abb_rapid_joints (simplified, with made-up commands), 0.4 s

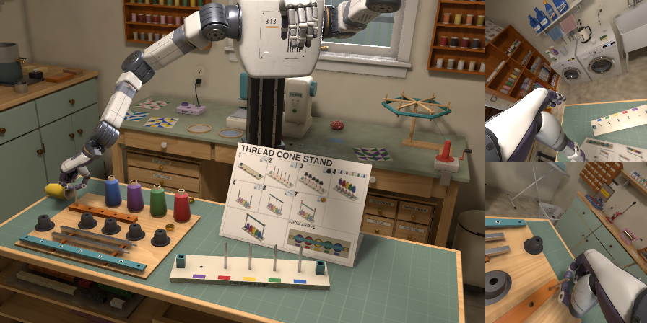R joints -42 48 21 84 12 -56 95, 205 -713 81, 0 -6 -100, 0 -100 6, 0, tips 17 35 106, 19 54 108, 7 44 68, -9 40 61, -21 39 55. L joints 111 2 -77 78 71 -98 73, 558 -96 634, 0 0 -100, -100 0 0, 96, tips 15 12 123, 21 -106 124, 4 -106 125, -13 -107 122, -28 -104 102. Torso joints 926. Base. Camera 1739 -423 840, -90 16 -40, 17 99 2
T_ROB_R: MoveAbsJ [-41.7,48.1,21.1,84.4,11.9,-56.3,94.6], v10, fine, tool0;
T_ROB_R: g_MoveTo 0.0;
T_ROB_R: Set_thumb [17.5,35.1,106.2];
T_ROB_R: Set_index [18.8,53.6,108.5];
T_ROB_R: Set_middle [6.6,43.6,68.4];
T_ROB_R: Set_ring [-9.5,39.6,61.2];
T_ROB_R: Set_little [-21.2,38.9,55.0];
T_ROB_L: MoveAbsJ [110.7,1.9,-77.1,77.9,71.4,-98.1,72.8], v10, fine, tool0;
T_ROB_L: g_MoveTo 96.0;
T_ROB_L: Set_thumb [15.1,12.0,123.1];
T_ROB_L: Set_index [21.1,-105.7,124.2];
T_ROB_L: Set_middle [4.0,-106.2,125.3];
T_ROB_L: Set_ring [-12.5,-106.9,121.6];
T_ROB_L: Set_little [-28.1,-104.4,102.2];
Set_torso [925.7];
Set_base [0.0,0.0,0.0];

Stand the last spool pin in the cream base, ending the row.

T_ROB_R: g_MoveTo 6.9;
T_ROB_R: Set_thumb [17.4,29.6,106.4];
T_ROB_R: Set_index [17.7,59.2,107.6];
T_ROB_R: Set_middle [6.6,43.7,69.8];
T_ROB_R: Set_ring [-9.5,39.7,62.5];
T_ROB_R: Set_little [-20.2,38.9,55.4];
Set_base [0.0,0.1,0.0];
